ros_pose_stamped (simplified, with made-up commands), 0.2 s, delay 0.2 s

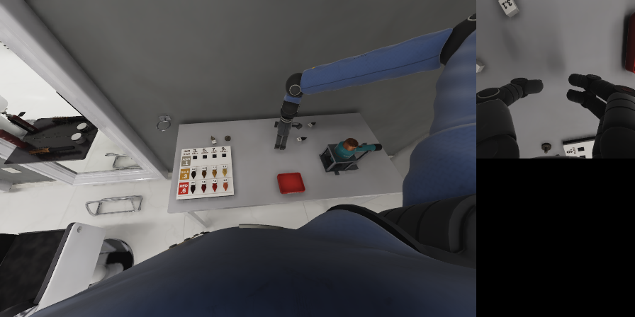R 652 -340 898, -2 -2 -100, -93 36 1, 41, tips 0 -32 159, 15 31 160, -15 31 160. Base. Head -9 59. Camera 124 -18 1661, 51 -7 -86, -15 -99 0
pose: {position: {x: 0.6516, y: -0.3396, z: 0.8976}, orientation: {x: 0.568, y: -0.823, z: 0.004, w: 0.015}}
gripper: {position: 0.0407}
thumb: {thumb_x: 0.0000, thumb_y: -0.0325, thumb_z: 0.1588}
index: {index_x: 0.0152, index_y: 0.0305, index_z: 0.1603}
middle: {middle_x: -0.0152, middle_y: 0.0309, middle_z: 0.1598}
base: {forward: 0.0000, left: 0.0000, turn_left: 0.000}
head: {pan: -0.150, tilt: 1.027}

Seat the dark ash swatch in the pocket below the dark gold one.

pose: {position: {x: 0.6817, y: -0.4544, z: 0.8940}, orientation: {x: 0.727, y: -0.686, z: 0.004, w: 0.001}}
thumb: {thumb_x: 0.0000, thumb_y: -0.0331, thumb_z: 0.1588}
index: {index_x: 0.0152, index_y: 0.0306, index_z: 0.1602}
middle: {middle_x: -0.0152, middle_y: 0.0309, middle_z: 0.1597}
head: {pan: -0.148, tilt: 1.024}
